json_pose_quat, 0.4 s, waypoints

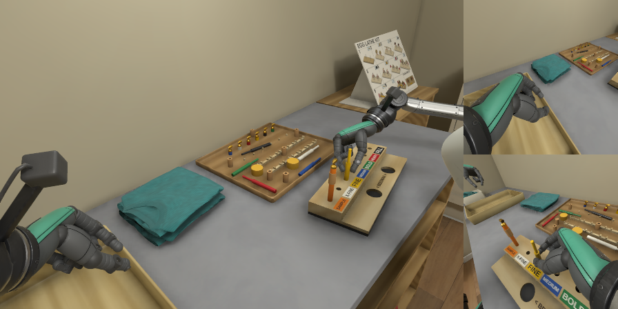R 500 -220 74, -27 67 -69, 93 37 0, 2, tips 16 35 124, 16 59 126, 7 45 63, -10 43 56, -22 42 50. L 614 343 191, -19 -54 -82, -94 35 -1, 11, tips 15 -28 125, 15 -65 125, 6 -44 74, -10 -40 66, -22 -39 60. Base. Camera 297 456 489, 58 -66 -48, -77 -63 -7
{"right": {"position": [0.500, -0.220, 0.074], "rotation": [0.328, -0.514, -0.761, -0.221], "gripper": 0.002, "thumb": [0.016, 0.035, 0.124], "index": [0.016, 0.059, 0.126], "middle": [0.007, 0.045, 0.063], "ring": [-0.010, 0.043, 0.056], "little": [-0.022, 0.042, 0.050]}, "left": {"position": [0.614, 0.343, 0.191], "rotation": [0.245, 0.544, -0.783, 0.174], "gripper": 0.011, "thumb": [0.015, -0.028, 0.125], "index": [0.015, -0.065, 0.125], "middle": [0.006, -0.044, 0.074], "ring": [-0.010, -0.040, 0.066], "little": [-0.022, -0.039, 0.060]}, "base": [0.000, 0.000, 0.000]}

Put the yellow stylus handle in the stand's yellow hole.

{"right": {"position": [0.506, -0.231, 0.080], "rotation": [0.327, -0.513, -0.763, -0.220], "gripper": 0.010, "thumb": [0.016, 0.028, 0.124], "index": [0.015, 0.066, 0.125], "middle": [0.007, 0.045, 0.065], "ring": [-0.010, 0.042, 0.057], "little": [-0.021, 0.042, 0.051]}, "left": {"index": [0.015, -0.065, 0.126], "middle": [0.007, -0.043, 0.075]}}
